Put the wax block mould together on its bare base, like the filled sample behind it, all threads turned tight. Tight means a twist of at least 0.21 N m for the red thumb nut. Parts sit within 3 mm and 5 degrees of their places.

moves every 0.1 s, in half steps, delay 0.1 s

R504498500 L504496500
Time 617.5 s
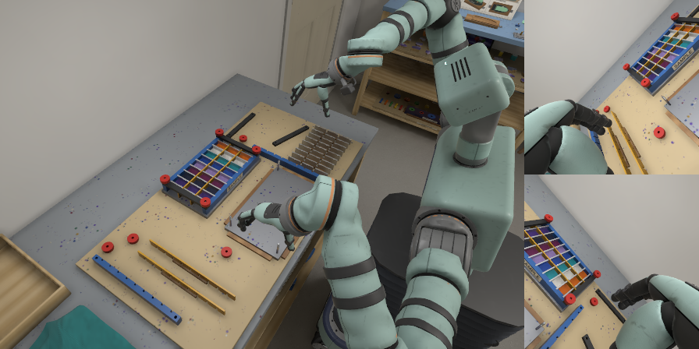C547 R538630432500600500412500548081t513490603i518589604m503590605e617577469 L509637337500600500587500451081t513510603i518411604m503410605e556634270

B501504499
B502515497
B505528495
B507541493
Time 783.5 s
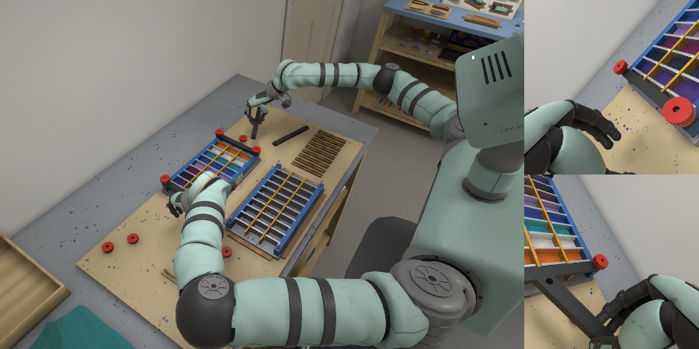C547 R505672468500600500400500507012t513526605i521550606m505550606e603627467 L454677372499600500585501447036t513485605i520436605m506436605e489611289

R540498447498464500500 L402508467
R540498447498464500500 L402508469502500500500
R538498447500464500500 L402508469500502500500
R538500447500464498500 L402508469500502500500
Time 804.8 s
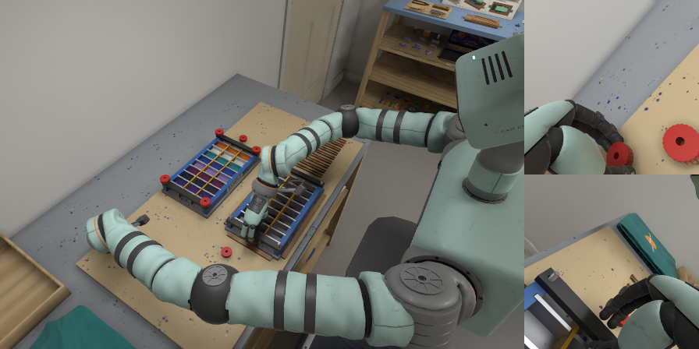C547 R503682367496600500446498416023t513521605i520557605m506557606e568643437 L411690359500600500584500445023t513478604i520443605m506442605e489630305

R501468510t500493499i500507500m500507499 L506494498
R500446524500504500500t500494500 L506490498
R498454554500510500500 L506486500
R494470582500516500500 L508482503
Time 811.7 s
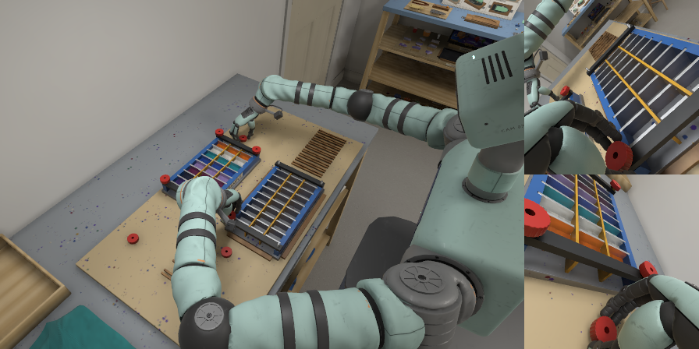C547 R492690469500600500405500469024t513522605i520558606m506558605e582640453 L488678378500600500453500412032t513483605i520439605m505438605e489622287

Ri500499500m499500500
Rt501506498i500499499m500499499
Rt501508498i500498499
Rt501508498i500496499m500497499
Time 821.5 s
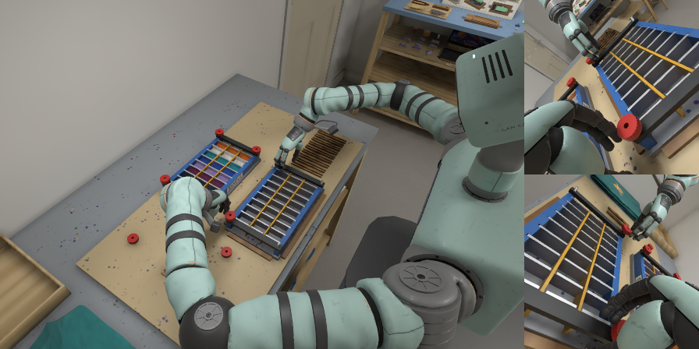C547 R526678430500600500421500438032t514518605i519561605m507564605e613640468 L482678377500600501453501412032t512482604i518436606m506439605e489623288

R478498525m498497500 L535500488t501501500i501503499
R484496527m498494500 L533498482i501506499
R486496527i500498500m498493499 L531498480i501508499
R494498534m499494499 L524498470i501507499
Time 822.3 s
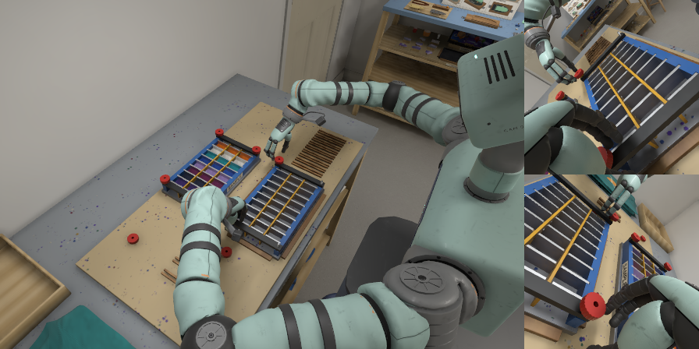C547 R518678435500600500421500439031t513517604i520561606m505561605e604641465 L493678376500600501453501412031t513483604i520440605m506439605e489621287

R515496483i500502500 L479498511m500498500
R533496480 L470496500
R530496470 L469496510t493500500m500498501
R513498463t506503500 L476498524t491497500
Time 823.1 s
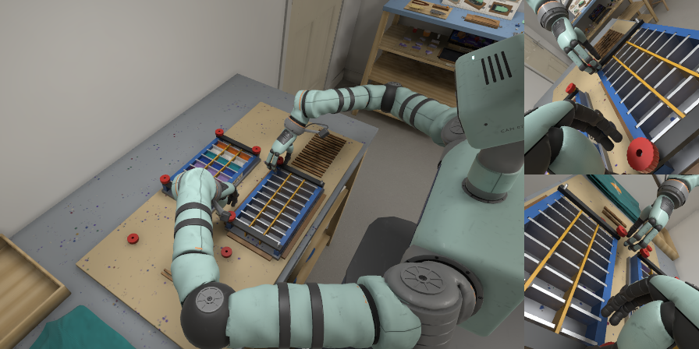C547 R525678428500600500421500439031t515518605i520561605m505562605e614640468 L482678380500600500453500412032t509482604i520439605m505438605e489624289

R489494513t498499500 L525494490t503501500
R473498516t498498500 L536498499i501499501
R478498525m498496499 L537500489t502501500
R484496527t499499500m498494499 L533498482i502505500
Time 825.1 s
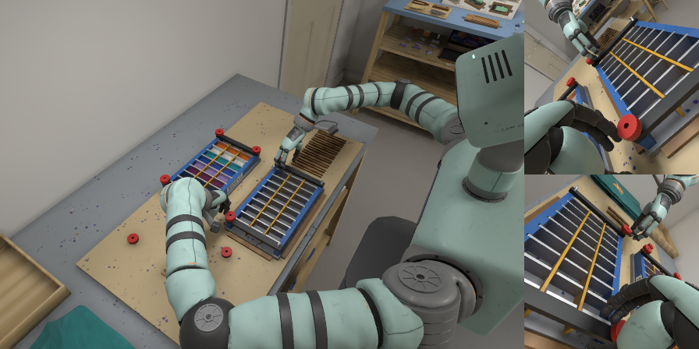C547 R528678430500600500421500439032t514518604i520561605m506565606e613640468 L481678376500600501453501412031t511482604i518437605m505439605e489624287

R478498525m499496499 L535498488t501501500i501503500
R484496527m499494499 L533498482i501506499
R486496527i499499500m499493499 L531498480i501509499
R494496534i498495500m500494499 L526498470i501508499
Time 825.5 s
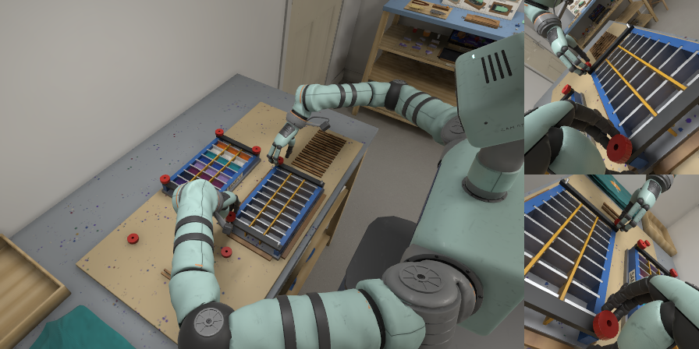C547 R522678434500600500421500438036t513517605i522567605m505563605e610640467 L488678375500600501453501412036t512483604i520436605m505433606e490621284

R498496534i498492500m500498500 L520500471i500503500m501508498
R472498494i498489499m500501500 L523500518i500499500m500510498
R449498450i499490499 L527498566m500509498
R475498458i500497499m500502500 L504498550i500498501m500503500
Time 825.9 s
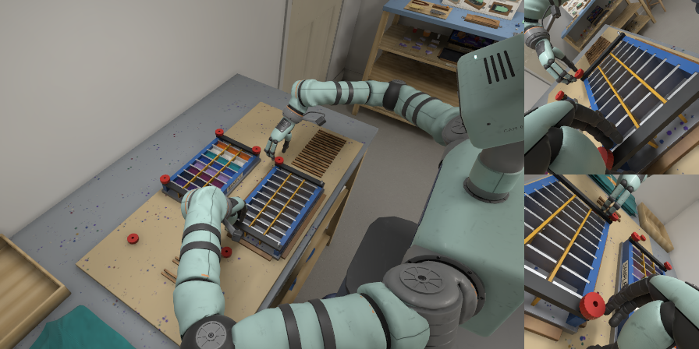C547 R518678435500600500421500439031t513516605i519560605m505560605e604640465 L493678376500600501453501412030t512483604i520440605m505439605e489622287

R515498481i501502500 L479498511m500499501
R533496482 L470496500i500499500m500497501
R530496472t504501500 L469496510t494500500
R513498463 L476498526t492497500
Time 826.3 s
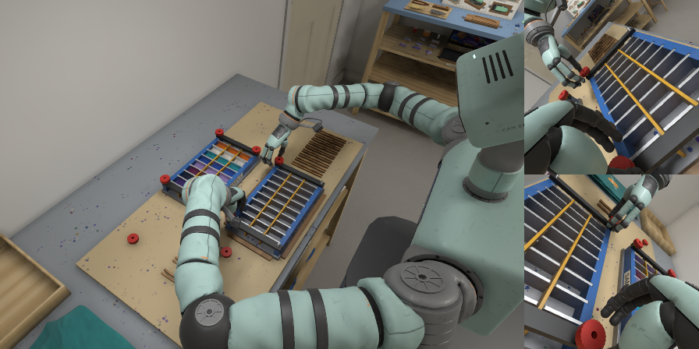C547 R520678430500600501421500439036t508513605i520561605m505562605e607640466 L489678380500600500453500412036t518487605i520439605m506439605e489623290

R504498466t506507499 L480498527t492493500
R536498501t504509499i500501500 L467498484t495491499
R570496533 L454496441t500495500e503496460
R556494524t499501500 L471494450t502500500
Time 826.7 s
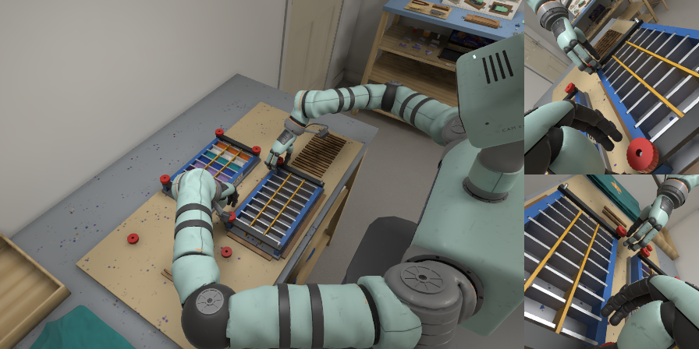C547 R527678429500600500421500439030t515519604i520562605m505562605e614639468 L480678378500600501453501412031t510482604i520438605m506438605e489624289

R524496508t498498500 Lt503501500
Rm500499500 L500498498
Li500501500
hold
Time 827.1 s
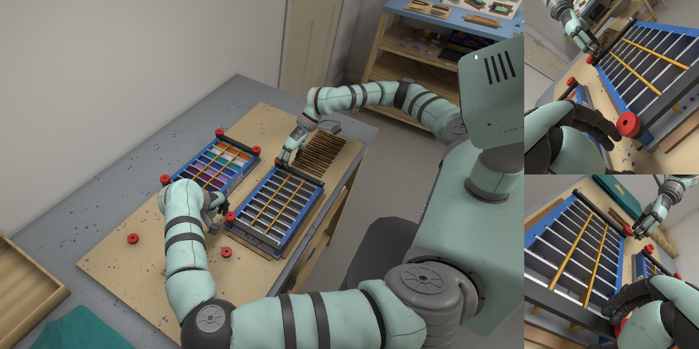C547 R530678430500600500421500439032t513517604i520562605m505562605e616639469 L479678376500600501453501412032t512483604i520438605m506438605e489623288

hold
hold
L502496496
L502496498
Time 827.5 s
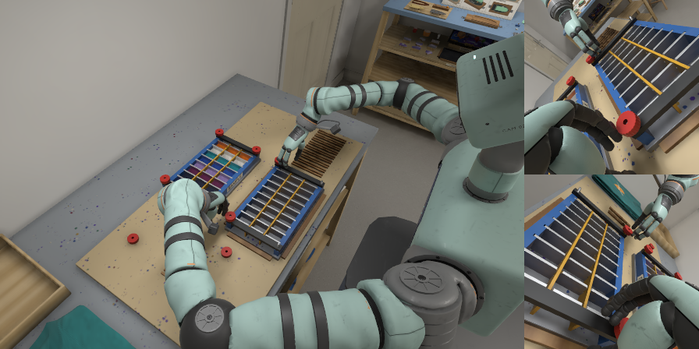C547 R530678430500600500421500439032t513517604i520562605m505562605e616639469 L479678375500600501453500412032t513483604i520438605m506438605e489623287

hold
hold
R484496501 L520496503
R468496504 L537496509
R467496514 L540498501500500500500
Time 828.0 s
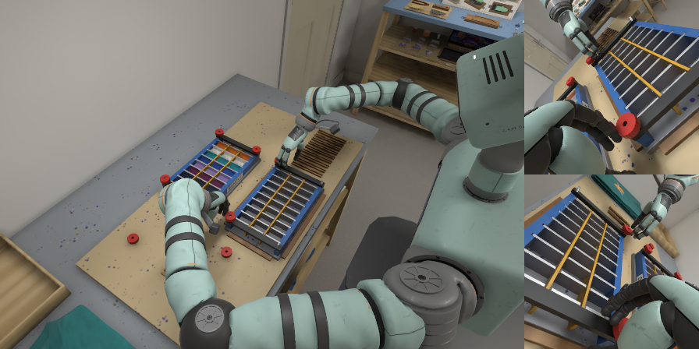C547 R528678430500600500421500438032t513517604i520562605m507561605e613639468 L481678376500600501453500412030t513483604i518442605m506438605e489623287

R478498527 L541498489i503496501
R488496525 L539496481
R490496525m499495499 L534496478i502507500
R496498534i499495500m499495499 L524498470i501506499
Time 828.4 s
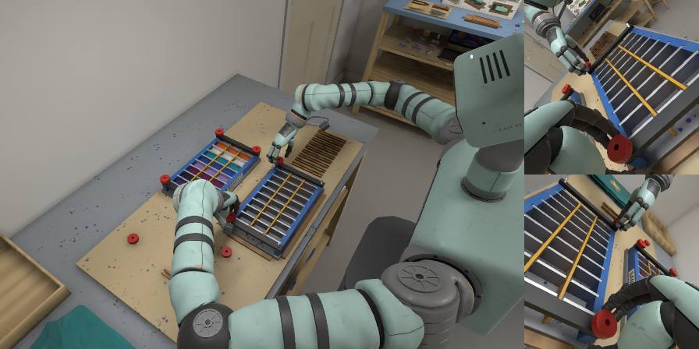C547 R522678434500600500421500438036t513517604i521567605m505564606e610639467 L488678375500600501453500412036t513483604i520436606m505433606e490622283

R496498532i498491500m500498500 L518500471i500502499m500508498
R472498492i498488499m500501500 L521500520m500509498
R451498450i499489499 L525498566m500508498
R477498458i500497499 L506498551m500502499
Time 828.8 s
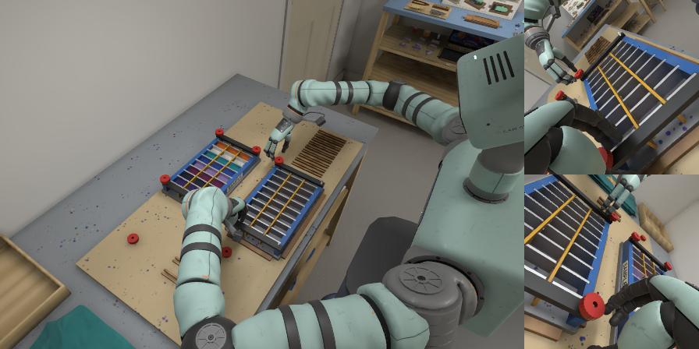C547 R518678435500600500421500439031t513517604i520560605m505561605e604640465 L493678376500600501453500412031t513483604i520439605m506440605e489622287

R515498481i500502500 L479498511m500498500
R531496480 L470494500m500497501
R528496470t504500501 L469496510t493500500e499502520
R513498463 L474498524t491498500
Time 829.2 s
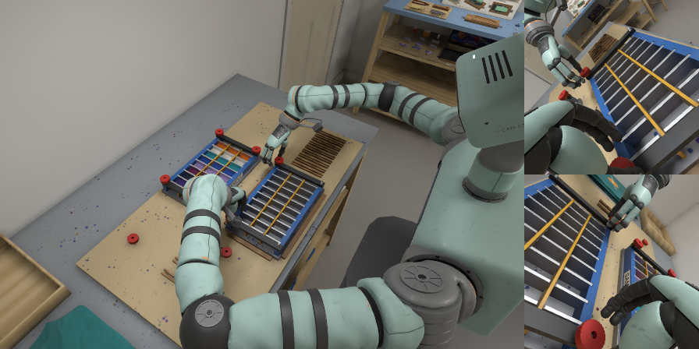C547 R519678430500600501421500439036t507512604i520560605m505562605e606640466 L490678380500600500453500412036t519487605i520439605m506439605e489623290

R506498468t507507500i500501500 L478498527t490493499
R536498501t505509499 L467498486t492489499
R568498533 L456496441t498493499
R540496527t499501500 L487494455t502499500
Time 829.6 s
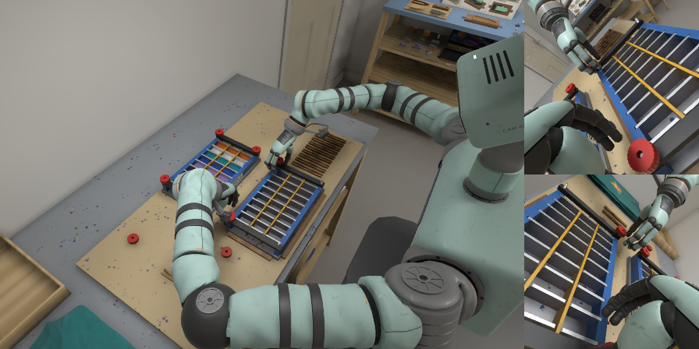C547 R525678428500600500421500439032t515518604i520561605m505562605e614639468 L482679380500600500453500412031t509482604i520439605m506438605e489624289

R491496511t498499500 L525496488t503501500
R473498516m500496499 L536498499t503502500
R478496525m499496499 L541498491i502499501
R486496525m499494499 L543496481
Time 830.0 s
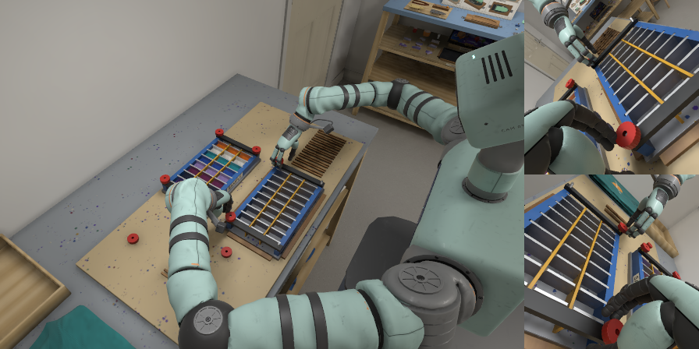C547 R524679432500600500421500439034t513517604i520562605m506566606e611639468 L484678377500600501454501411034t512483604i517435605m506438605e489623286

R490494525i500498500m499494499 L540494477i503506500
R496496534 L530498468i502508499
R498498532i499492499m500499500 L520500469i501503500m501507499
R471498492i499488499m500502500 L521500520m500509498e494498524
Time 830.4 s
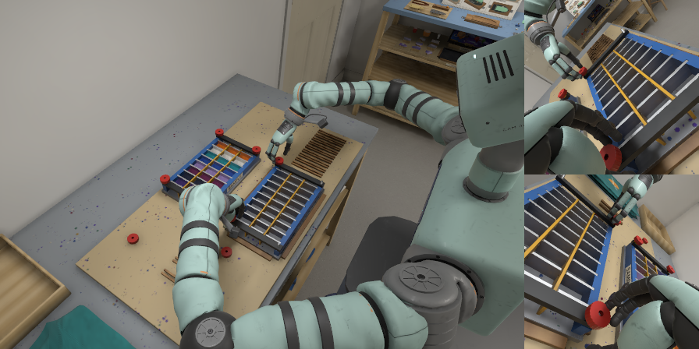C547 R522678438500600500421500439035t513517604i521570606m505560605e610639467 L491678371499600501453501412035t513483604i520439605m506433606e490622280

R449498452i499487499 L525498570i500499500m500507498e487502569
R477500460i500496500m500502501 L504498552m500501500
R517496483i500502500 L481496511m500498501
R533496480 L472496498t497499500
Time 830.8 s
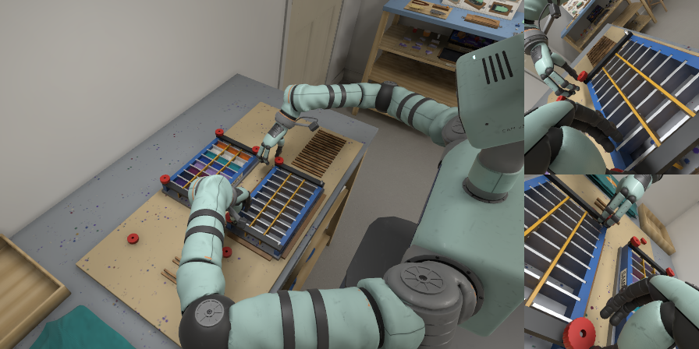C547 R516678432500600500421500439031t511516604i520558605m505562605e605640466 L493678380500600500453500412032t518484604i520439605m506440605e489622288

R528496468 L467496510t493499500
R511498463t506503501 L474496524
R502500468t506506500 L476498526t487495500
R534500502t503507500 L463500487t489489499
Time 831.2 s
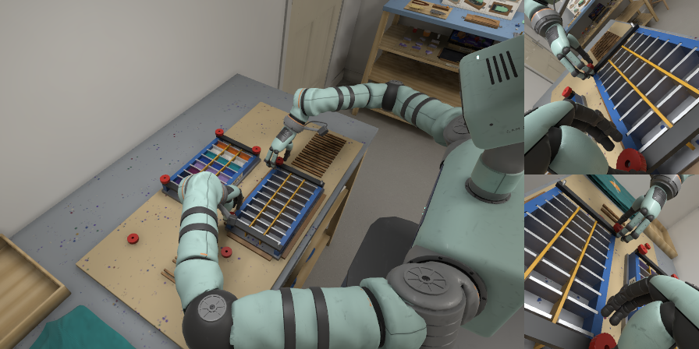C547 R521678425500600501421500439035t513514605i520561605m505562606e606640466 L487678382500600500453500412040t516491605i520439605m506439605e489624293

R568498535t500503500 L456498445t495491499
R540494529t499500500 L489492455t501498500
R493494514t498499500 L527494488t504501500
R475498516m500495499 L536498497
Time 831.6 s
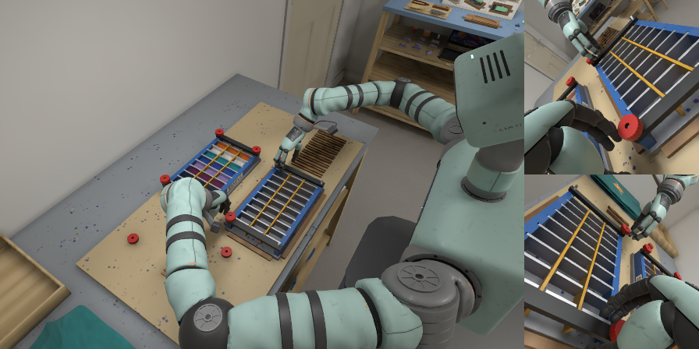C547 R527678430500600500421500439033t514518605i520561605m506566606e613639468 L481678376499600501454500411030t510481604i518439605m506439605e489624287

R478496525t499499500 L541498489
R486494525m499494498 L549496483i505497501
R494492526m499495498 L556494478e503492484
R504492530i499497500m500499500 L541494465i505506499
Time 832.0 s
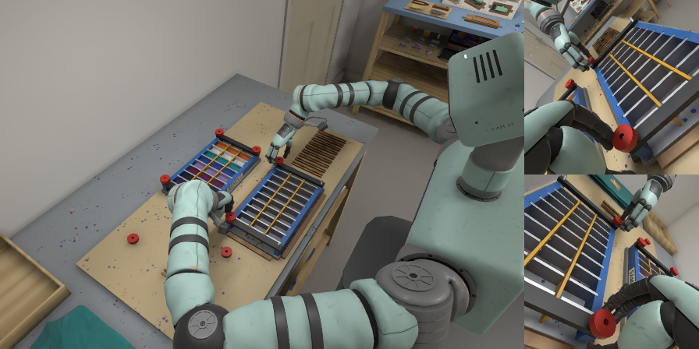C547 R521679435500600500421500439033t513517605i521565605m505561605e610639467 L487678375500600501454501411036t512483604i519432606m505435606e490622283

R500494530i499493500m500501501 L524498468i501504499m501507498
R468498494i498487500 L519502519m500508498
R445500456i498484499m500501500 L521502572i499500500
R474502464i499494499 L504500554m499500500
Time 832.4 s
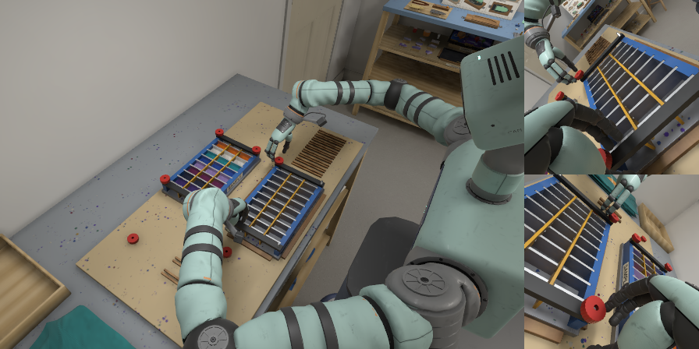C547 R518678435500600500421500439032t513517605i520562606m505561605e604639465 L493678375500600501453501412031t512483604i521438605m506439605e489622287

R517498483i500501500 L481496511m500499500
R535494480 L472494498
R530496470i501503500 L469496508t492500500
R511498463t507503500 L472496524t491501500
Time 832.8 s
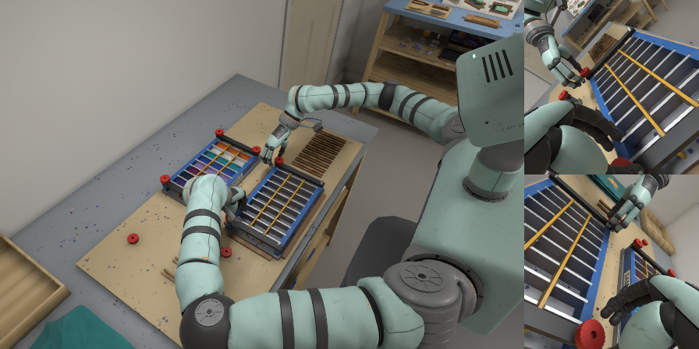C547 R520678430500600501421500439035t508513605i520560605m505561605e607639466 L490678380500600500453500412032t524483604i520438605m506439605e489623290

R500500468t506505500i500501500 L472498526t485500500
R532500502t503505499 L457498487t483494500
R566500537t500502500 L452498448t484489499
R540496531t499500500 L489494459t497495499
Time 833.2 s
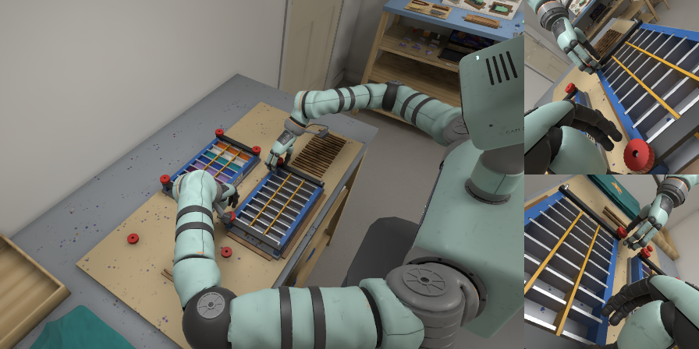C547 R525679427500600500421500439031t514518604i520562605m505561605e614638468 L481679380500600500453501412034t511485604i520438605m506439605e489625289

R495494512 L529492490t503499500e501490492
R477496514t499499500 L538498495
R478496525m499495499 L539498487i502502500
R486496525m499493499 L539498483i503504500
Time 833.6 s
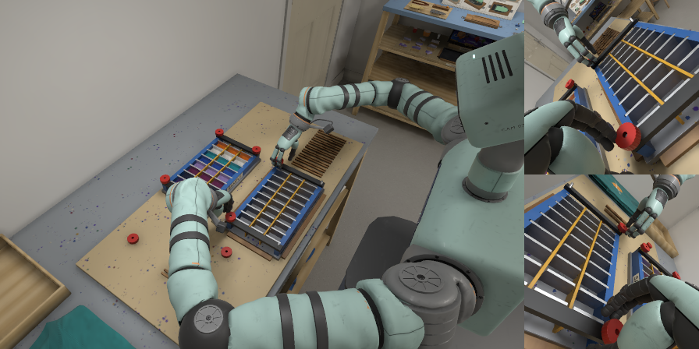C547 R524679432500600500421500439034t513517604i520562605m506566606e611639468 L484678376500600501454501411035t512483604i518433605m506439605e489622285

R488494527 L535496480i502508499
R495496536i499495499m499494498 L528496468i501507499
R498498534m500499499 L520498469i500502500m501507499
R472498492i498489499m500502500 L523500520i500499500m500509499
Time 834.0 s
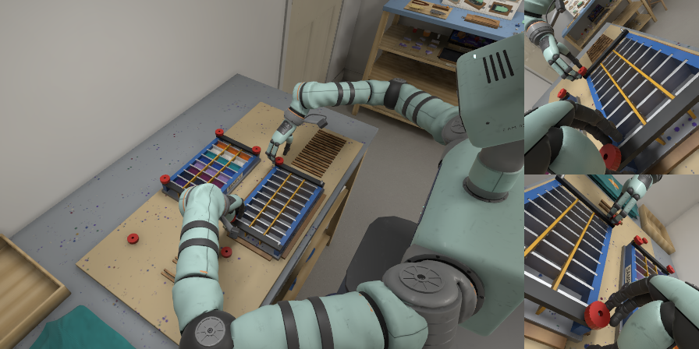C547 R522678438500600500421500439035t513517604i521569606m505559604e610639467 L491678371499600501453501412034t512483604i521440605m506433606e490621280

R451498450i499489499 L525498568m499507499
R477500460i500497500m500502501 L504498550m500501500
R515498483i501502500 L481498509m500499500
R529494490t501501500 L476496494m500498500
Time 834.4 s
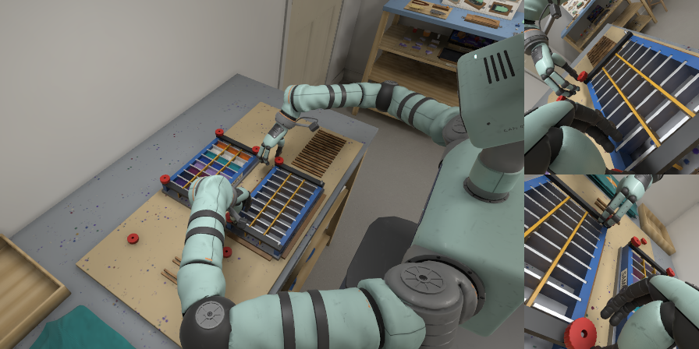C547 R516679432500600500421500439031t511516604i520559605m505562605e604639465 L493678380500600500453500412032t517483604i521439605m506440605e489623288

R525496488 L478496496t494500500
R520498495t505502500 L481496491t491501500
R516498505500494500500t505503500 L483498485500496500500t490500500
R510498507500462500500 L493498489500472500500t493499499
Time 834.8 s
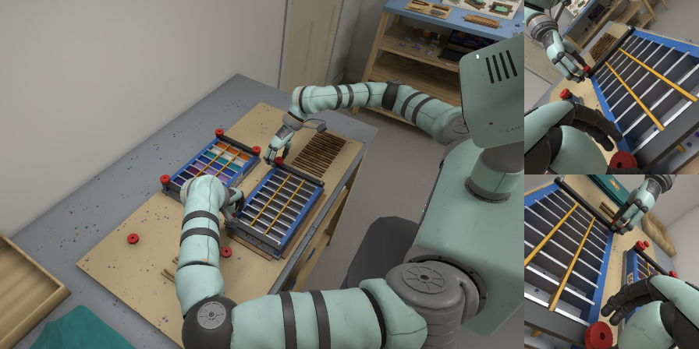C547 R521678431500600500421500438033t512516604i520561605m505562605e608639467 L488678378500600500454500411033t513484605i521438605m505439605e489623287

R506498502500428498500t500501500 L500498496500444502500t500499500e502466478
R502496498500412498500t499500500 L502496498500434502500t502500500
R502496498500416500500 L502494498502438500500
R502496498500448500500 L504494498502462498500
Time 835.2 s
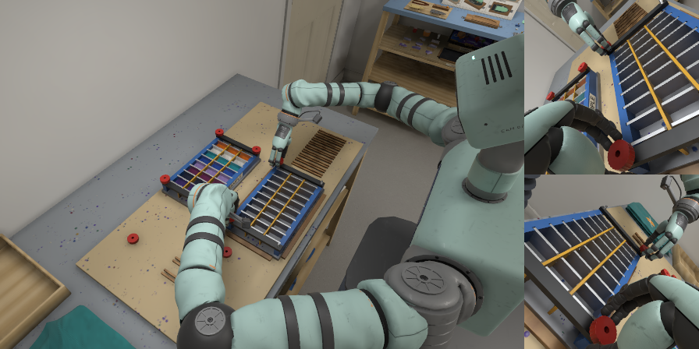C547 R522678432500600500471500404032t513517604i520561605m505562605e598640463 L488678378499600500498500400032t512483604i521438605m505439605e490616283

R502496498500482500500 Lt501500500
L502498498500498500500
hold
R502498500
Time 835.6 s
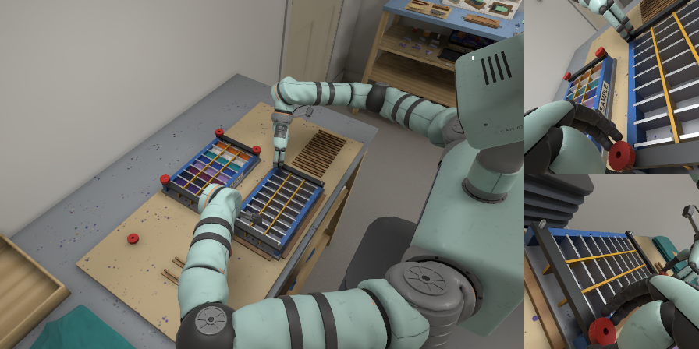C547 R522678432500600500479500402032t513517604i520561605m505562605e596639462 L488678377500600500503500400032t513483604i521438605m505439605e490615283

hold
hold
hold
L502496500
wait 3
R500498500t500505500i500496500m500495500 L502500498t500495500i499504500m500504500
L504502498
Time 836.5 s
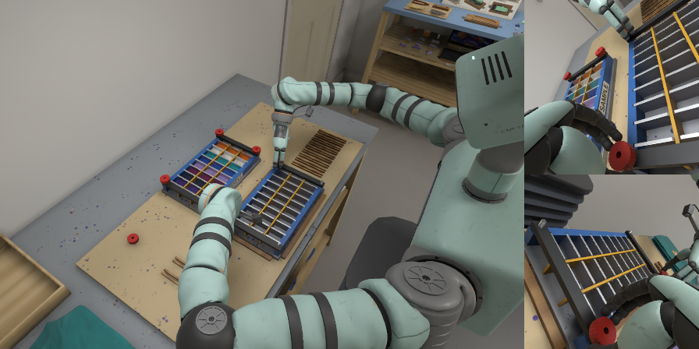C547 R521678432500600500479500402030t513518604i520560605m505561605e596640462 L488678377500600500503500400030t513482604i520439605m505439605e490615283

Ri500496500m500495500 Lm500504500
R502498498t499504500i500496500m500495500 Lt500496500m500504500
Rt500504499i499499500m500497499 Lt500496500i500498500m500499500
R502498500t501515496i499494499m500493497 Lt500497499i500501500m500502499
Rt502524491i498490497m500489495 Lt501487496i500506499m500507497
Rt503526489i498488496m499487494 Lt502477491i499512497m499513495
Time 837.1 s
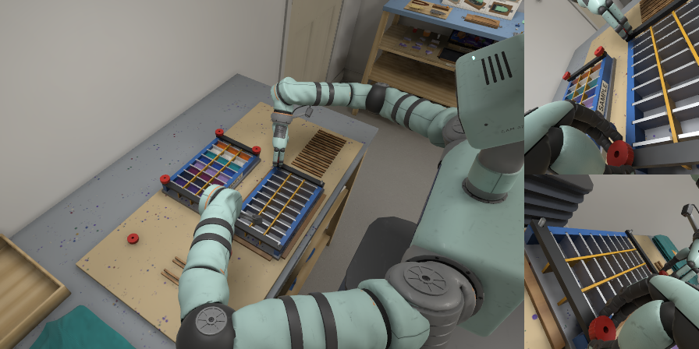C547 R521679432500600500479500402020t513524604i520557605m505556605e596640462 L488679377500600500503500400021t513476604i520443605m505443604e490615283

Rt503527489i498486495m499486494 Lt503475490i498513497m499514495
Rt503526490i498487496 L502496500500502502500t502478492i498511497m500512496
R502496498500508500500 L502496500500508502500t501483494i499508498m500509497
R502496498500518500500 L502496500500516500500
R502496498500520500500 L502496500500520500500
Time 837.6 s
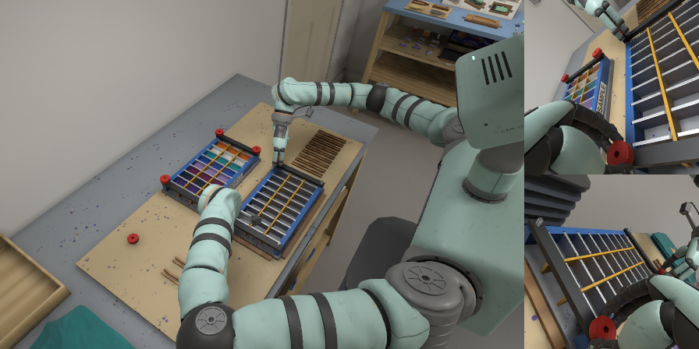C547 R521679432500600500472500404020t512524604i520556605m505556605e597640463 L488679377500600500497500400020t514476604i520443605m505444605e490616283

R502498498500520500500 L502496500500520500500
R502498500500520500500 L502496500500520500500t500481494i499509498
R502496500500520500500 L504498500500522500500t499478492i499510497m500510496
R502496498500522502500 L504498500500522500500t499476491i499512497m500511496
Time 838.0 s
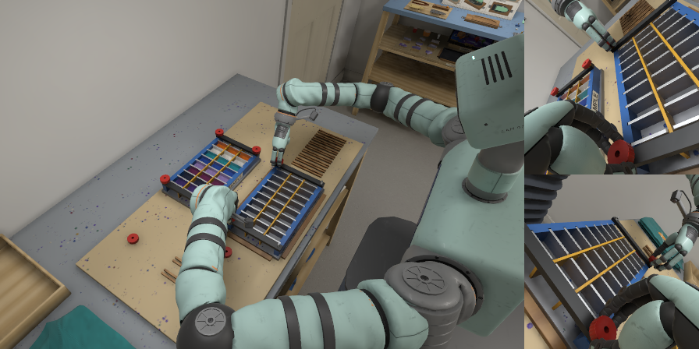C547 R521679432501600500458500409020t512524604i520556605m505556605e600640464 L488679377500600500481500402020t516476604i520443605m504445605e489618284

R502496498500522502500 L504496498500520500500t498475490i498513496
R502496500500520500500 L504496498500520500500
R502496500500520500500 L504498498500522500500t496475490
R502496498500522500500 L504498498500522500500
